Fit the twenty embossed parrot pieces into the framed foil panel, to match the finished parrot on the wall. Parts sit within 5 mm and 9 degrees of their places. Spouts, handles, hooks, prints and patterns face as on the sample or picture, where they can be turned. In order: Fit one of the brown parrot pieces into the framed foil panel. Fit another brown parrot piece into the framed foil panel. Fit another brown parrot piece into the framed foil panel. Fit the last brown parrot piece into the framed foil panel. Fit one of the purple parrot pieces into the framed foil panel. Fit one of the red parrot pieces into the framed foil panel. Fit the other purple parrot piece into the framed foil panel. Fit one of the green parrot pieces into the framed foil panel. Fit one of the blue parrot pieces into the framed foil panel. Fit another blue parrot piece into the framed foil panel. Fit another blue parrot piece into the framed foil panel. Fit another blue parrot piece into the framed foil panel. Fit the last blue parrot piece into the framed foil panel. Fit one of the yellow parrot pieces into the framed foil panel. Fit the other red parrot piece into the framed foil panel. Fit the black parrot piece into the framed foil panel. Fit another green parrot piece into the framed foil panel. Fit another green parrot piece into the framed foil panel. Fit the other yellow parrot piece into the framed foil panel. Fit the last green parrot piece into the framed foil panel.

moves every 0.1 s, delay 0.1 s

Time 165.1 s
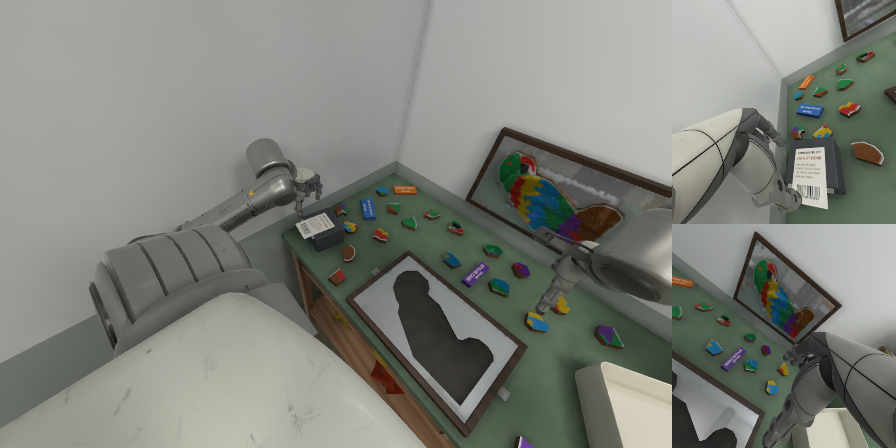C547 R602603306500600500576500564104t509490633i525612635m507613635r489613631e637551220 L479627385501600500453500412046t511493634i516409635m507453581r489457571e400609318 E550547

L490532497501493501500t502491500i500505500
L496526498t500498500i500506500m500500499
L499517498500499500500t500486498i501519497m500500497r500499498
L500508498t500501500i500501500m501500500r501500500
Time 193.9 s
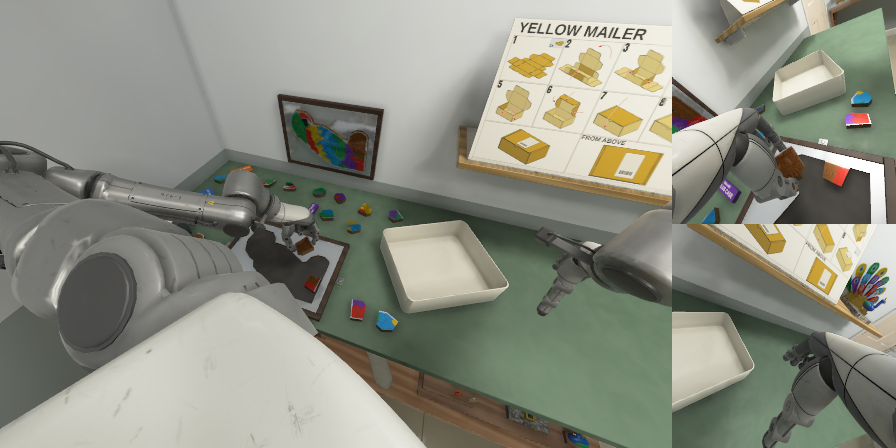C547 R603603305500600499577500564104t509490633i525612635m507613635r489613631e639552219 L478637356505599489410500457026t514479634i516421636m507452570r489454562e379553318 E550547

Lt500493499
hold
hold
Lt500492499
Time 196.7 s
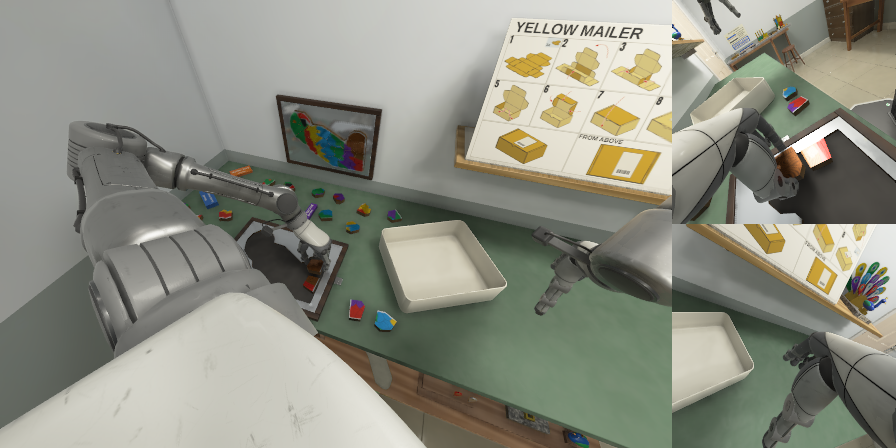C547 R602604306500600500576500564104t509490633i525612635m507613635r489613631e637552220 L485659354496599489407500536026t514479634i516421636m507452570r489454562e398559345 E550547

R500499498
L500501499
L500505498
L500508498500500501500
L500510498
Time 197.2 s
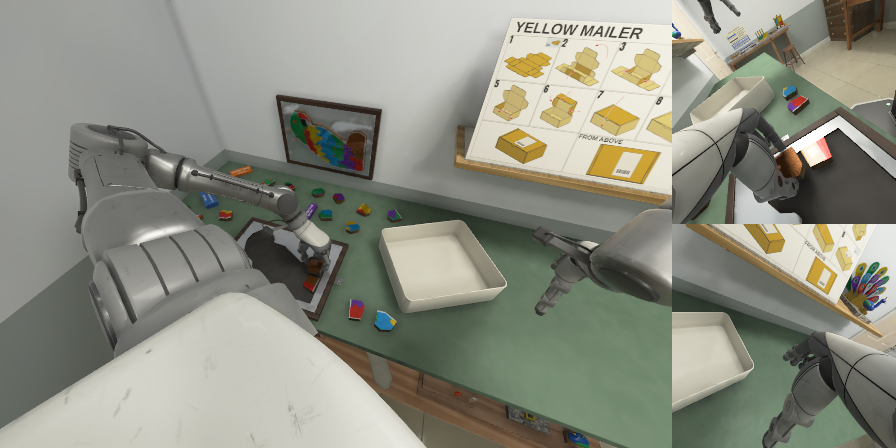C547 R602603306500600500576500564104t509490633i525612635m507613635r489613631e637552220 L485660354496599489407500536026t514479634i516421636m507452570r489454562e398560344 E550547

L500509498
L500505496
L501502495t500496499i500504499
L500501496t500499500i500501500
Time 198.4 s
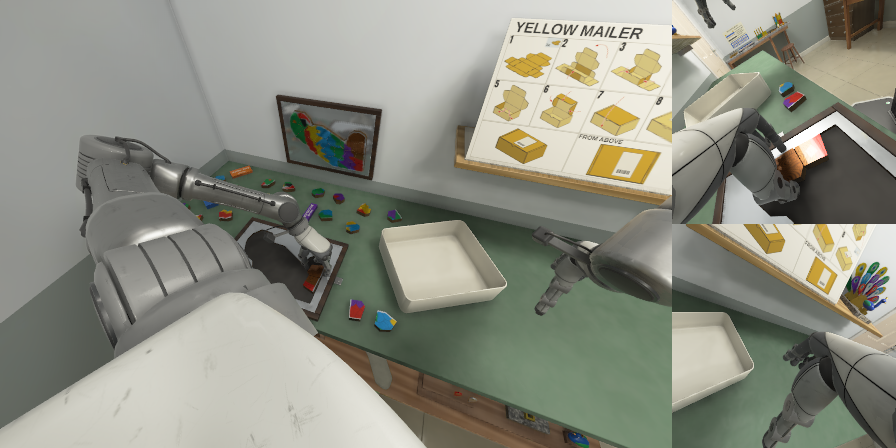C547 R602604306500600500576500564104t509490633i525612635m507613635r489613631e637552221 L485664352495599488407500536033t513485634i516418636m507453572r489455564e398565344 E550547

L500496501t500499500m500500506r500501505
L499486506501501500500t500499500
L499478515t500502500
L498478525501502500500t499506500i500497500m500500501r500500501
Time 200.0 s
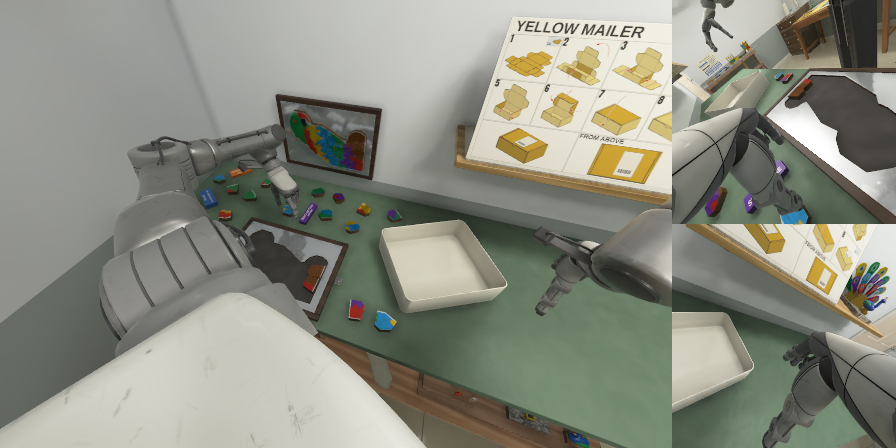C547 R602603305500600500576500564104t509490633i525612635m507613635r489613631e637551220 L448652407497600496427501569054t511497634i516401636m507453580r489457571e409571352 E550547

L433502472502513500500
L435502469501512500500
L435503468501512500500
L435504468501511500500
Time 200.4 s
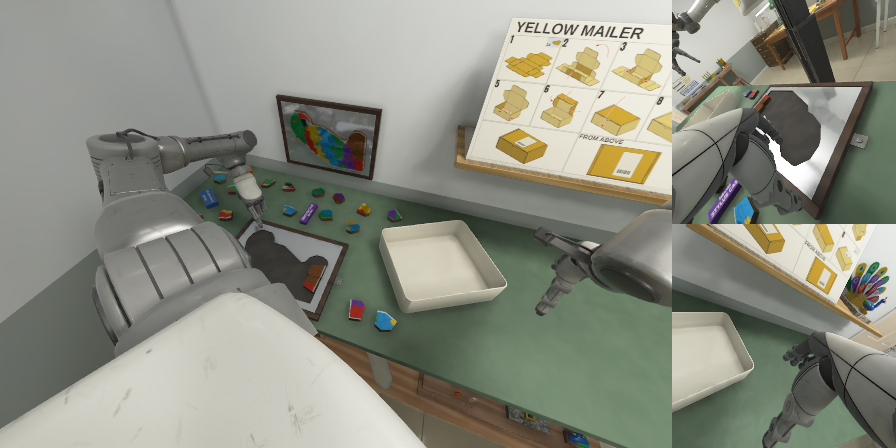C547 R602603305500600500576500564104t509490633i525612635m507613635r489613631e637552220 L421654397499600499441500581054t511497634i516401636m507453580r489457571e398562344 E550547

L436505470501511500500e484489485
L436506473500512500500e489495488
L440506479500512500500
L447506487500511501500
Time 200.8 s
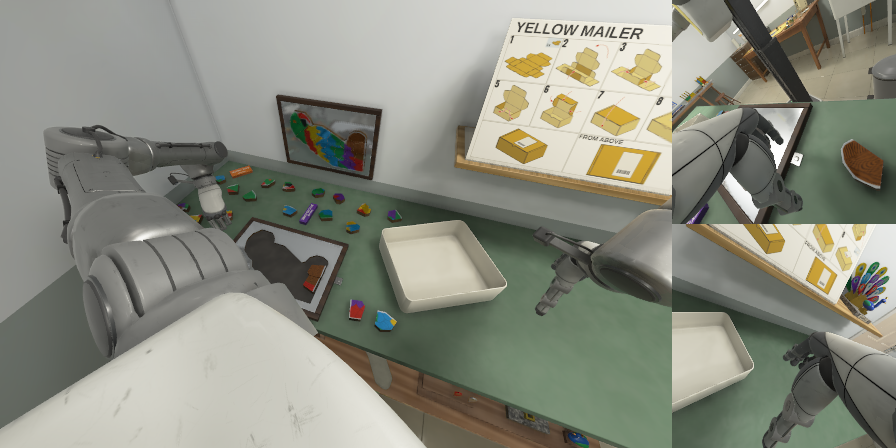C547 R602603306500600500576500564104t509490633i525612635m507613635r489613631e637552220 L398656387500600500453500588054t511497634i516401636m507453580r489457571e393559339 E550547

L457507494500509501500
L470507499500506501500
L482506501500504501500
L492503501
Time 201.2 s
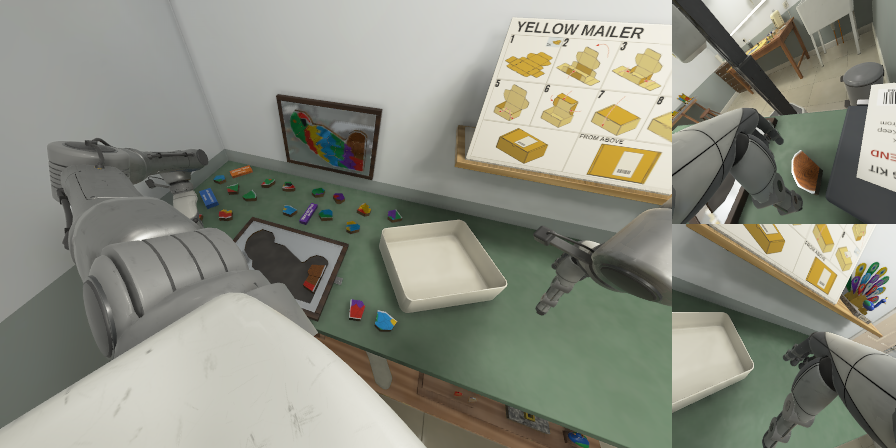C547 R602603306500600500576500564104t509490633i525612635m507613635r489613631e637551220 L378659384501600500465500594054t511497634i516401636m507453580r489457571e393566338 E550547

hold
hold
L499503498
L499508499
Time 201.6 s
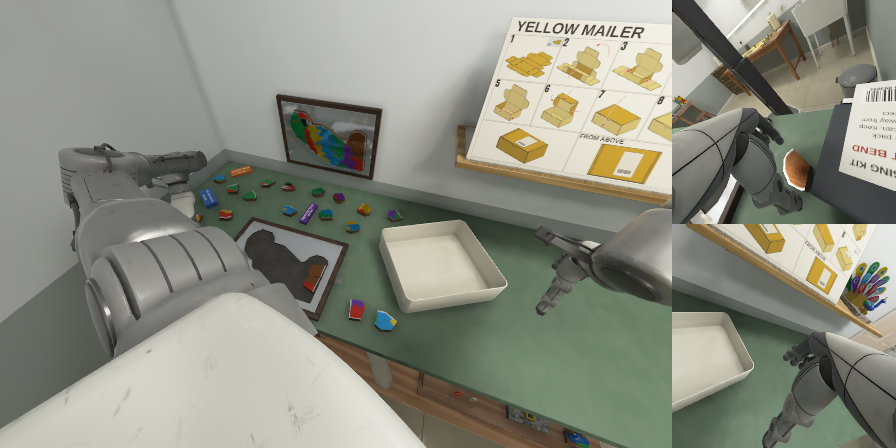C547 R602603306500600500576500564104t509490633i525612635m507613635r489613631e637551220 L377660385500600500466500594054t511497634i516401636m507453580r489457571e394567338 E550547

L499512499500501500500
L500513499t500499500i500501500
L500511498t501496500i500504500
L500507498t501493500i500508500
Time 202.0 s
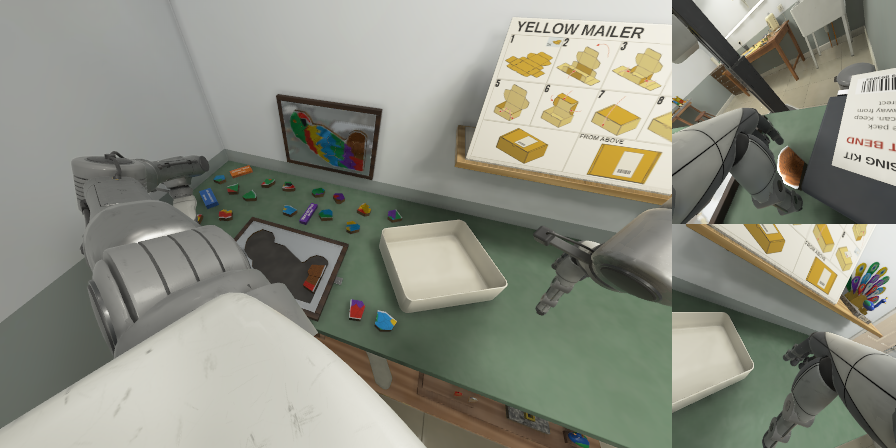C547 R602603306500600500576500564104t509490633i525612635m507613635r489613631e637551220 L377664385500600500467500594054t511497634i516401636m507453580r489457571e395572339 E550547

L500503498t502490500i500510500
Lt500499500i500501500
Lt500496500i500504500m500500499r500500498
Lt500494500i500506500m500500496r500500497
Lt500493500r500500497
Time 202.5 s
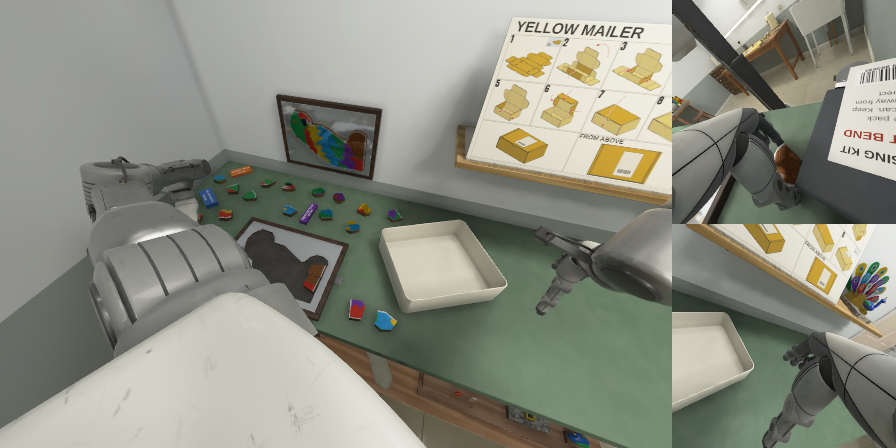C547 R602603306500600500576500564104t509490633i525612635m507613635r489613631e637551220 L377667385500600500467500594043t512490634i516409636m507453579r489456570e396574339 E550547

Lt500493500m500500497r500500497
L500497498t500493500i501506500m500500497r500500497
L500493498t500494500m500500497r500500497
L501487499t500494500m500500497r500499497
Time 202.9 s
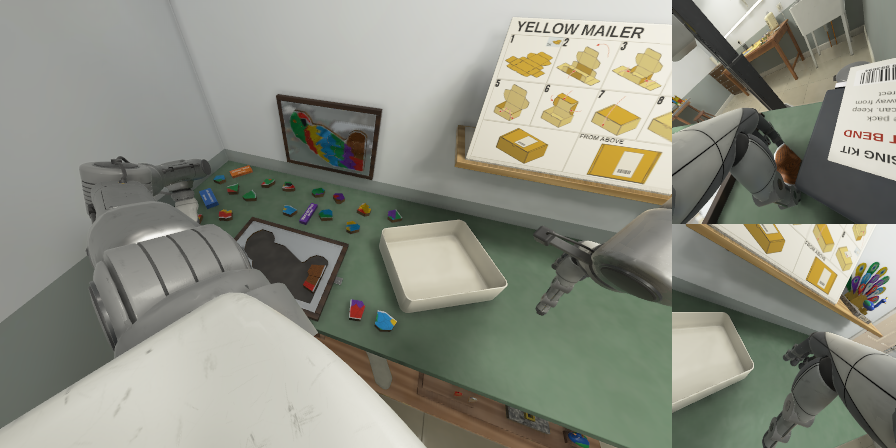C547 R602603306500600500576500564104t509490633i525612635m507613635r489613631e637551220 L377666385500600500467500594042t512489634i516409636m507453575r489456566e396573339 E550547

L505483502500499500500t500494500m500500497r500499497
L510482505500498500500
L520482512500497500500t500494500m500499497r500499498
L530483517500495500500
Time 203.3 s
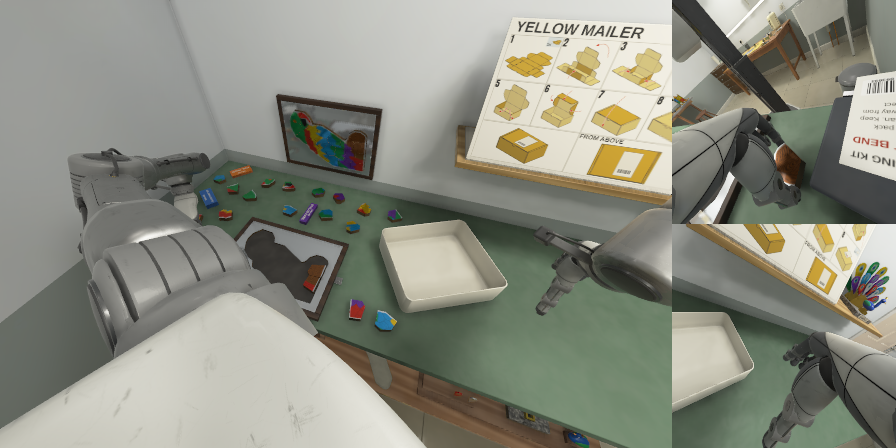C547 R602603306500600500576500564104t509490633i525612635m507613635r489613631e637551220 L379661386500600500466500594042t512489634i517409636m507453571r489455563e395569339 E550547

L543485523500492500500e514497515
L553487527500490500500e518501518
L562490526500488499500e518505516
L566492522500487499500e516505513
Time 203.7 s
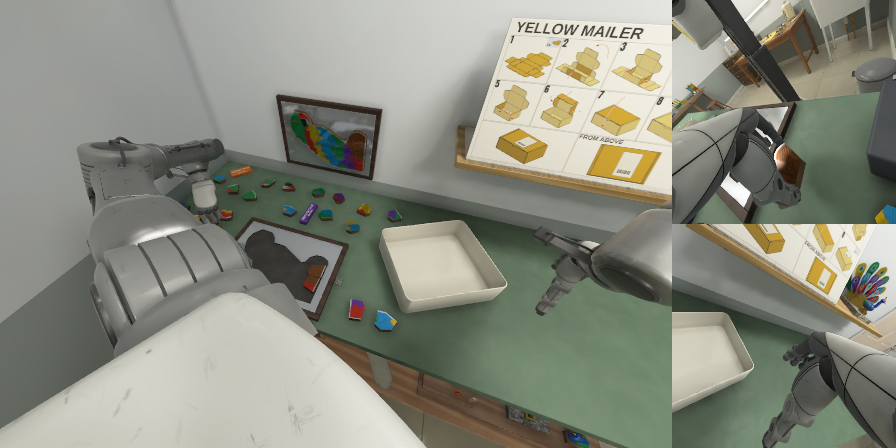C547 R602603306500600500576500564104t509490633i525612635m507613635r489613631e637551220 L396655396499600500456500590042t512489634i517409636m507452569r489455562e399567345 E550547

L569493516501486499500e511502509
L571495508501486499500e507501506
L572496498500485499500
L571497489500485499500
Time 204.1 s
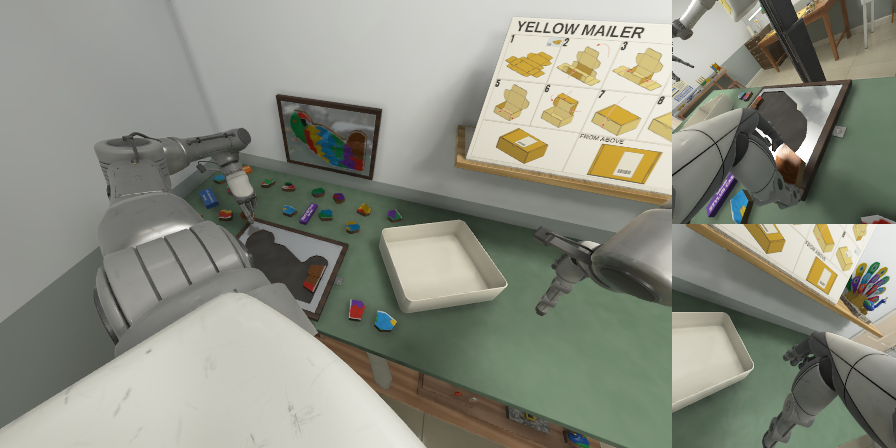C547 R602603305500600500576500564104t509490633i525612635m507613635r489613631e637551220 L424653404499600500440499580042t512489634i517409636m507452569r489455562e403567348 E550547

L569499479501485499500
L566501470501485499500e492493494
L561502461500485498500e492489495
L557503454500485498500
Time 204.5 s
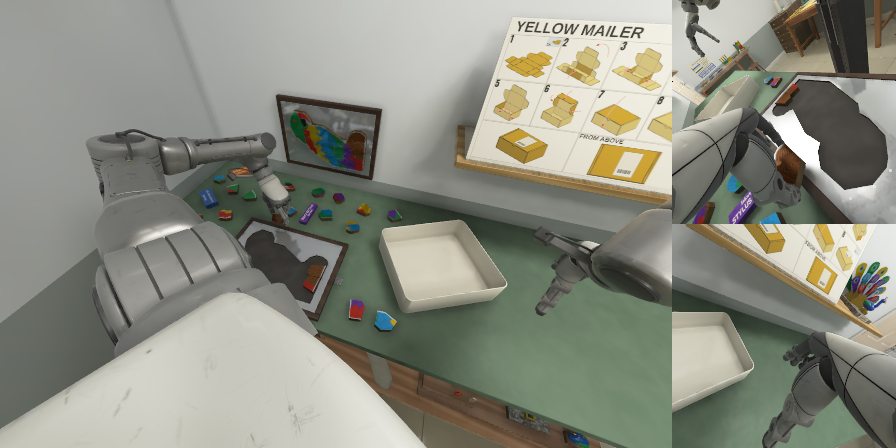C547 R602603305500600500576500564104t509490633i525612635m507613635r489613631e637552220 L457653395498600500422498563042t512489634i517409636m507452569r489455562e401563347 E550547

L551504449500487498500
L546505447501488498500
L538506451500490498500
L530506458500492498500e501497501
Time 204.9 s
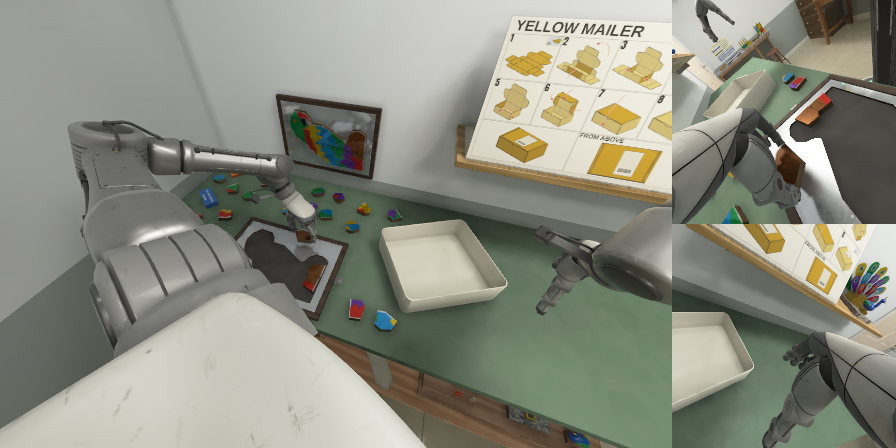C547 R602603306500600500576500564104t509490633i525612635m507613635r489613631e637551220 L475655377498600500413498549042t512489634i517409636m507452569r489455562e399558345 E550547

L520506468500494498500
L513506477
L506505487500498499500
L502502494
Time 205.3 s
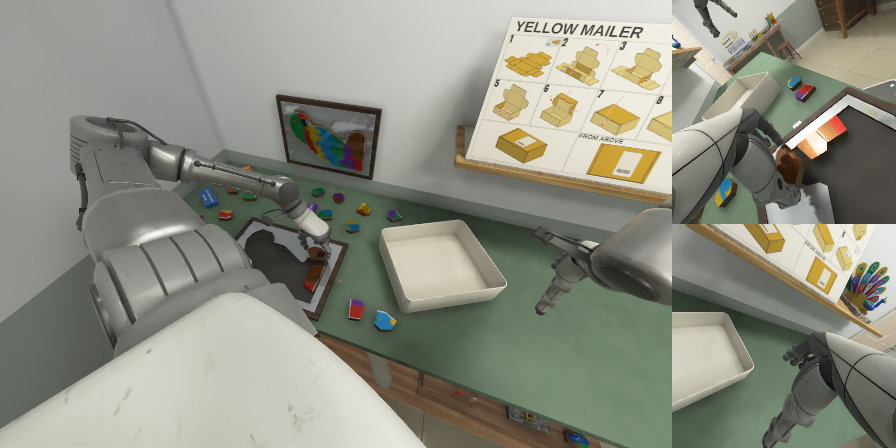C547 R602603306500600500576500564104t509490633i525612635m507613635r489613631e637551220 L485658363500600500409500541042t512489634i517409636m507452569r489455562e399558346 E550547

hold
hold
L500499499
hold
L500500499
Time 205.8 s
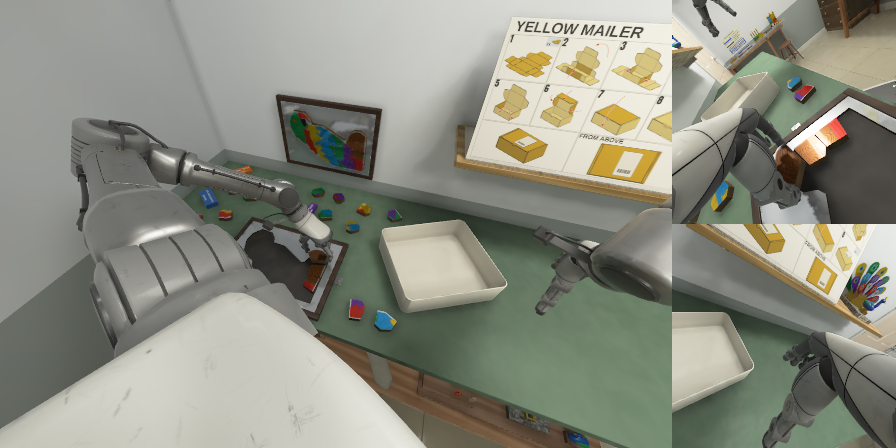C547 R602603306500600500576500564104t509490633i525612635m507613635r489613631e637551220 L486659363500600500408500540042t512489634i517409636m507452569r489455562e399558346 E550547

L500503499500501500500
L501506499
L501507499501501500500
L500506498
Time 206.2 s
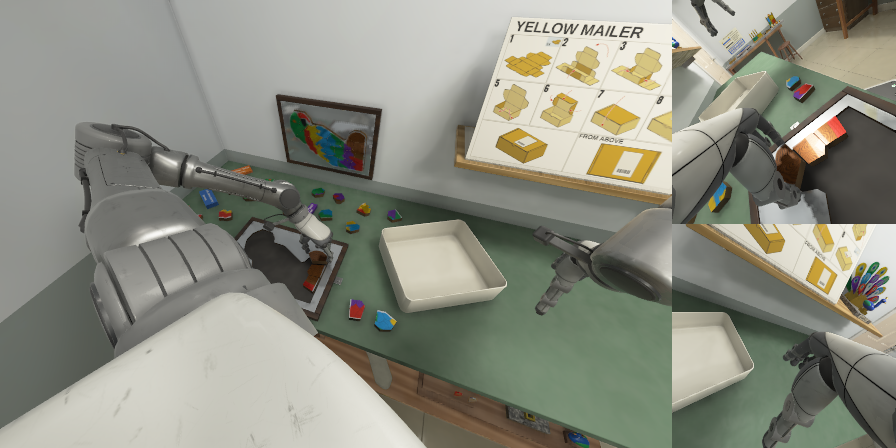C547 R602603306500600500576500564104t509490633i525612635m507613635r489613631e637551220 L486661363500600500409500541042t512489634i517409636m507452569r489455562e399562346 E550547

L498503497
L498501496
L498501496
L499502497
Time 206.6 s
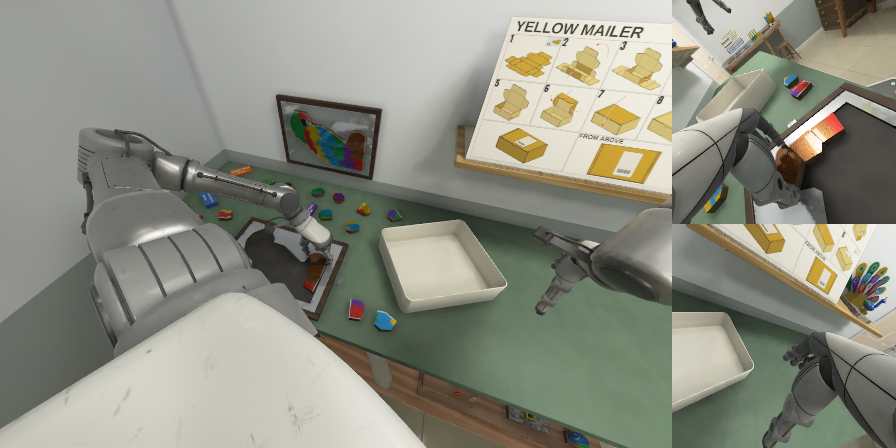C547 R602603306500600500576500564104t509490633i525612635m507613635r489613631e637551220 L486663363500600500409500541042t512489634i517409636m507452569r489455562e399562345 E550547

L500502499
L501502500t501495500i500505500
L501502500t500498500i500502500
Lt500501500i500499500
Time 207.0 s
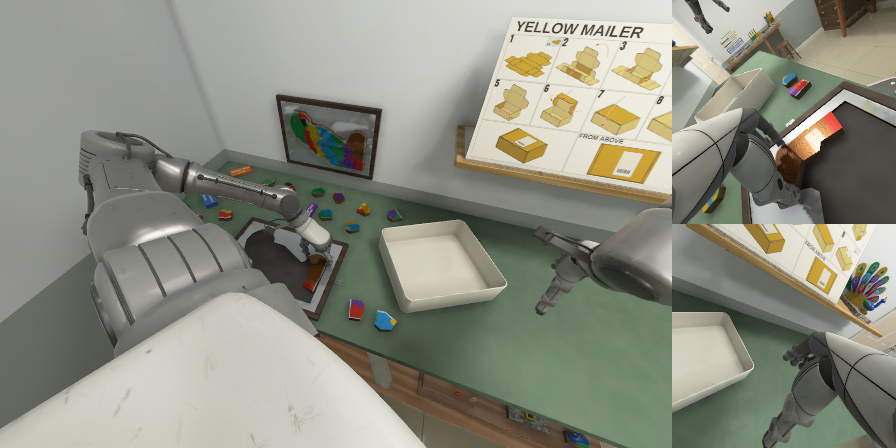C547 R602603306500600500576500564104t509490633i525612635m507613635r489613631e637551220 L486664362500600500409500541042t512489634i517409636m507452569r489455562e399564345 E550547

hold
Li500498500
L500501499t500501500i500497500
Lt500503500i500495500
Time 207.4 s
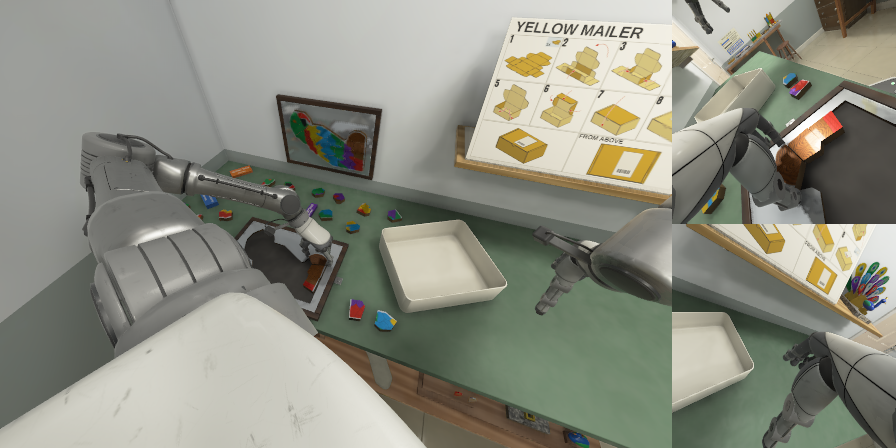C547 R602603306500600500576500564104t509490633i525612635m507613635r489613631e637551221 L486664363500600500409500542044t512491634i517410636m507452569r489455562e399564345 E550547

Li500494500
Lt500502500i500493500
Lt500501500i500492500
L499499500500499501500t500499500
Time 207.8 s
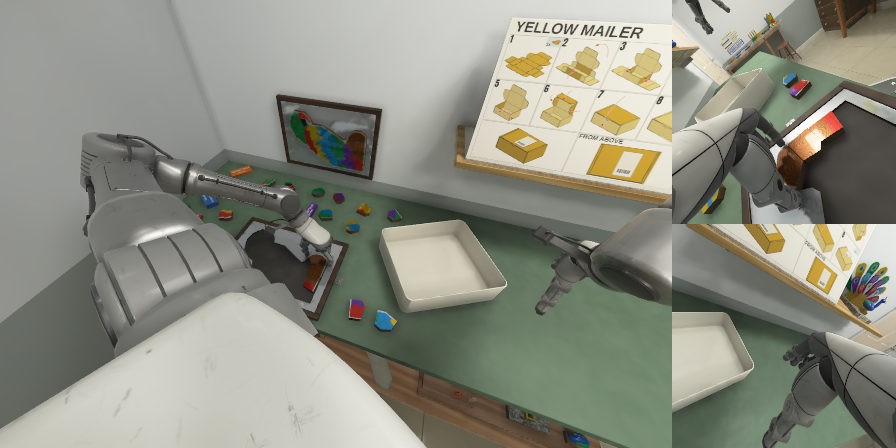C547 R602603306500600500576500564104t509490633i525612635m507613635r489613631e637551221 L486664363500600500409500542048t511494634i517407636m507452569r489455562e399564345 E550547

L499490504500497501500i499495500
L500480509501494500500t500501500i499499500m500501511r500502509
L499477518501487500500t500498500i499505500
L498480527501480500500t501494500i500510500
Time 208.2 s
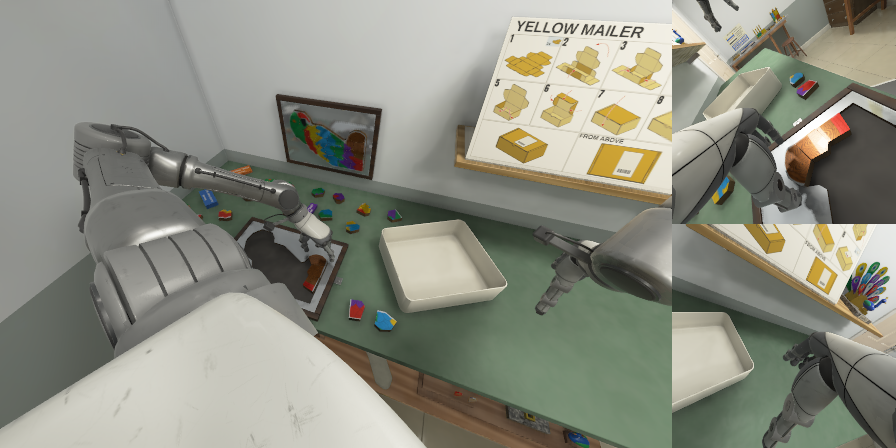C547 R602603306500600500576500564104t509490633i525612635m507613635r489613631e637551220 L486659365500600500406500535050t511493634i516401636m507453575r489456567e399560345 E550547

L496485539501473500500t501491500i500510500e504478505
L495489548502467500500t500501500i500499500e505480505
L493492552502463500500t500496500i500504500m500500498r500500499e497501498
L492493551502461499500t500501500i500501500m499500500r500500501e487528487
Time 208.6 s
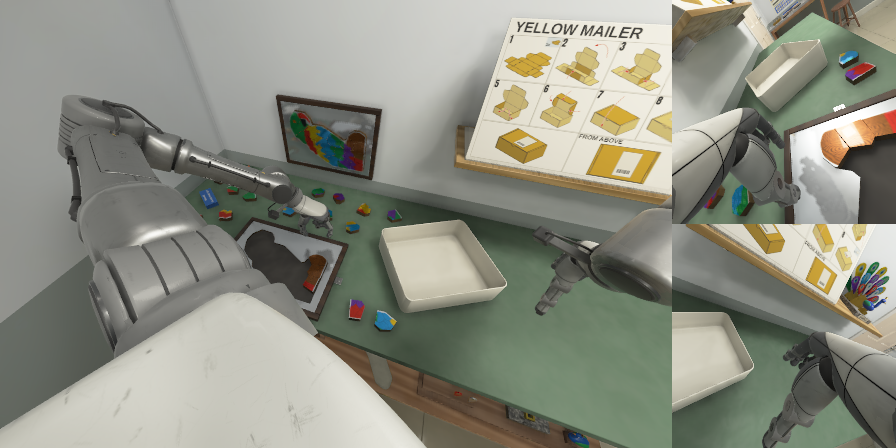C547 R602603306500600500576500564104t509490633i525612635m507613635r489613631e637551220 L484653386499600501401499487042t512489634i516408636m507453580r489457571e399550346 E550547

L487495551502460500500t500498500m500500501e481554477
L483497550503459501500t500498500i500503500m500500501r500500501e486568475
L479499548503459501500e495569477
L476500546503459501500e505561484
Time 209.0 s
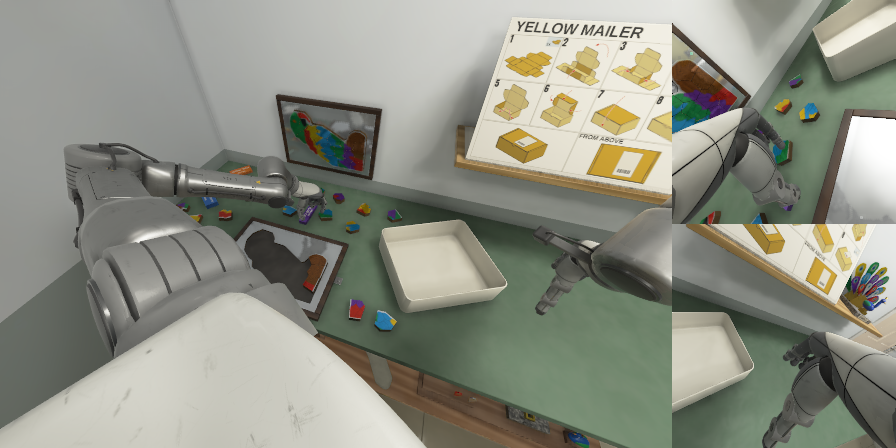C547 R602603306500600500576500564104t509490633i525612635m507613635r489613631e637551220 L478652408497600501424499435037t513486634i516413636m507453580r489457572e395573338 E550547

L472501542503459502500t499502500e511552489
L467501539502459502500t500497499i501505499m500500499r500500499
L459500534502459502500t500502500i500500499m500501500r500500499
L451500529502459502500t500498500i500499500m500501500r501500500
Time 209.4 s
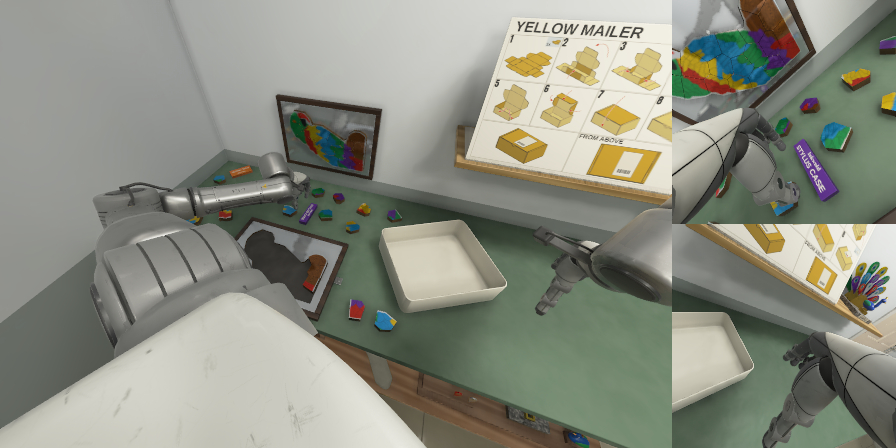C547 R602603306500600500576500564104t509490633i525612635m507613635r489613631e637551220 L466653423496600501466499406034t513485634i517417635m507453580r489457571e397587335 E550547

L443500521501461502500m500500501r500500501
L436501514500464503500
L433501507500469503500e498504495
L432501501500473503500e493499492
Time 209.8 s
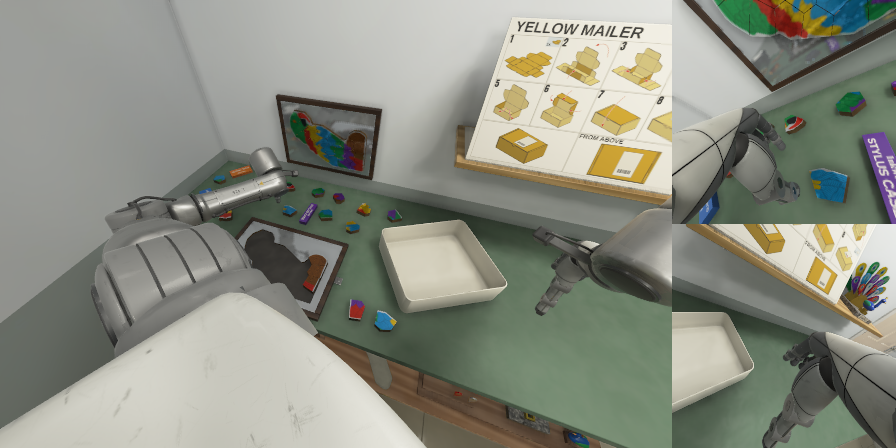C547 R602603306500600500576500564104t509490633i525612635m507613635r489613631e637551220 L442653431494600498519499402035t513484634i516414636m507453581r489457572e400594333 E550547

L430500495500478503500e489497489
L431500492500482503500e487496487
L431501489500485502500e486495486
L432501488499488502500
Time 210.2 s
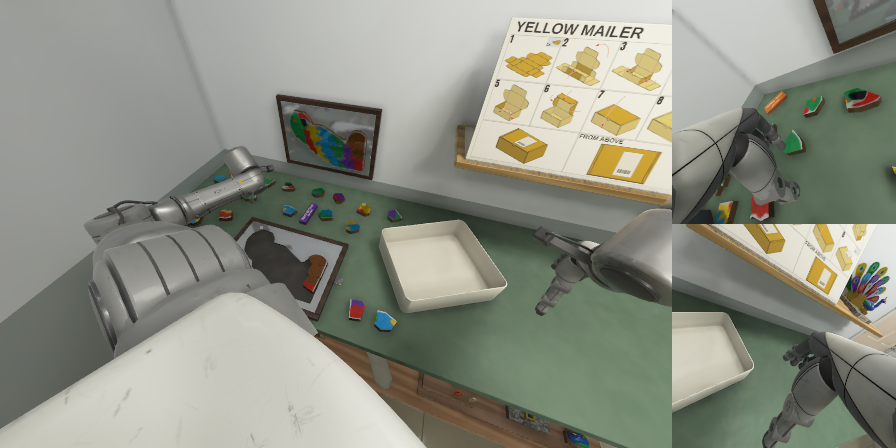C547 R602603306500600500576500564104t509490633i525612635m507613635r489613631e637551220 L410653430493600496550500413035t513484634i516414636m507453581r489457572e393592326 E550547

L432502487499491502500
L432502488499493502500
L432503490499494502500
L433503492500495502500e493491496
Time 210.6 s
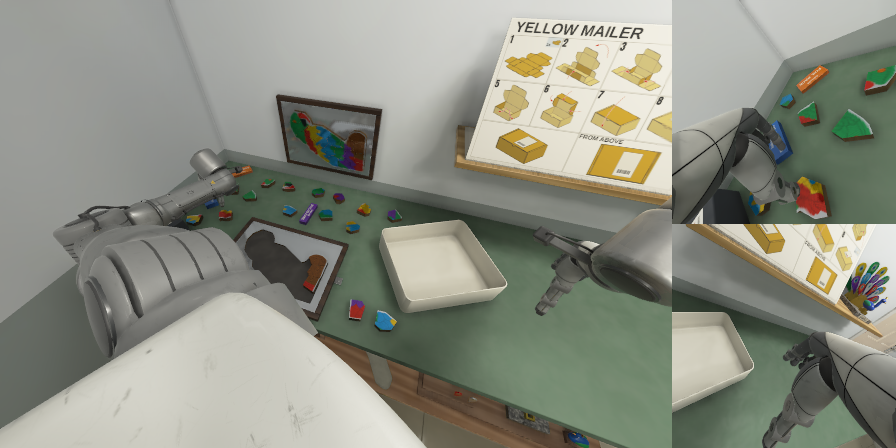C547 R602603306500600500576500564104t509490633i525612635m507613635r489613631e637552220 L381655426492599493559499419035t513484634i516414636m507453581r489457572e388589321 E550547

L433504496500497502500
L436505500
L445505505500499501500
L455506508
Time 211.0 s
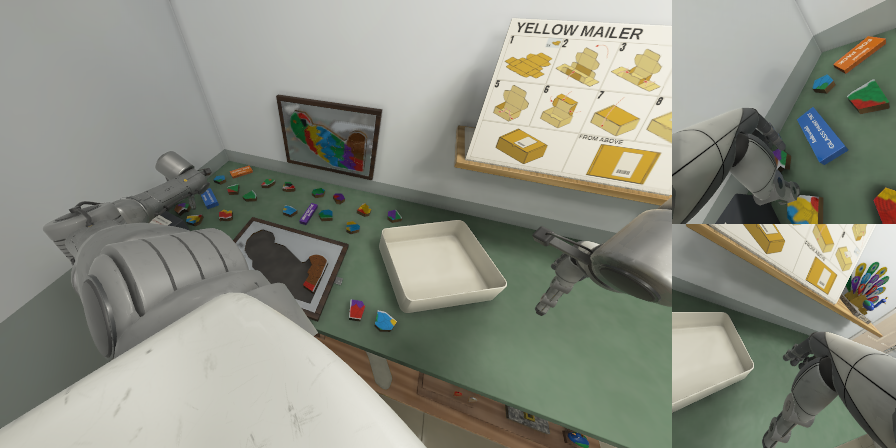C547 R602603306500600500576500564104t509490633i525612635m507613635r489613631e637552220 L357657425491599492562499421035t513484634i516414636m507453581r489457572e388587322 E550547

L468506508
L479505506
L490503503
hold
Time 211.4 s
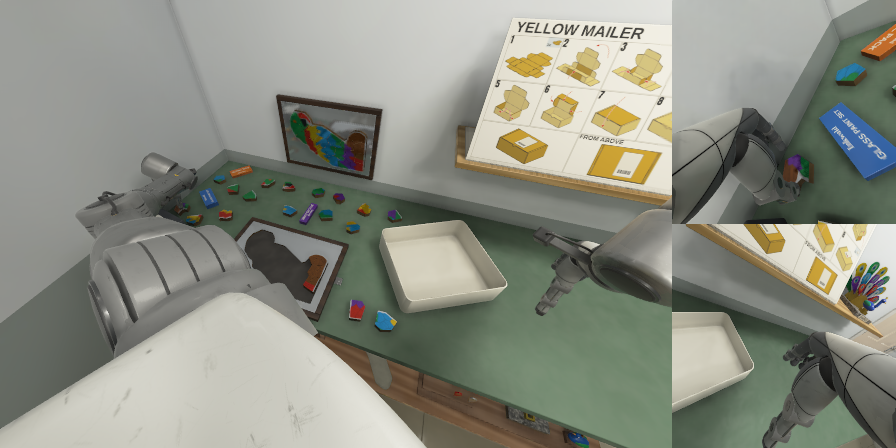C547 R602604306500600500576500564104t509490633i525612635m507613635r489613631e637552220 L345660428491599492562499422035t513484634i516414636m507453581r489457572e394587330 E550547

L500499499
hold
hold
hold
L501502498
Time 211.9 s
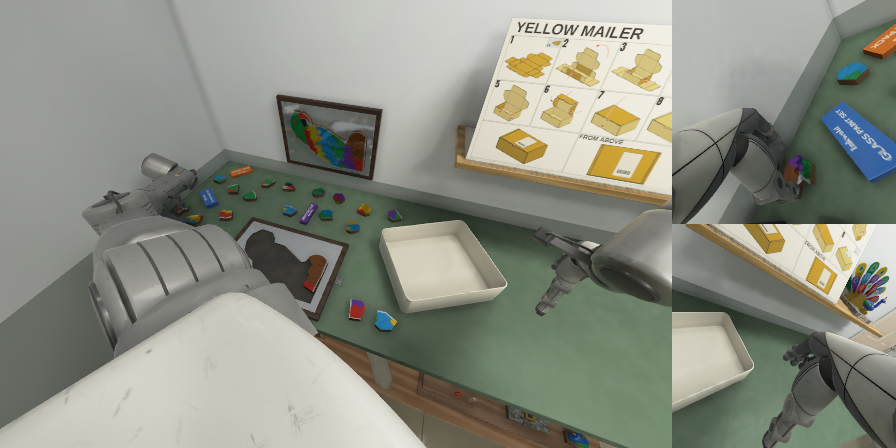C547 R602603306500600500576500564104t509490633i525612635m507613635r489613631e637552220 L344660429490599492562500422035t513484634i516414636m507453581r489457572e396588332 E550547

L501506498
L501511497
L500513497t500499500i500502500
L500510498t501495500i500505500
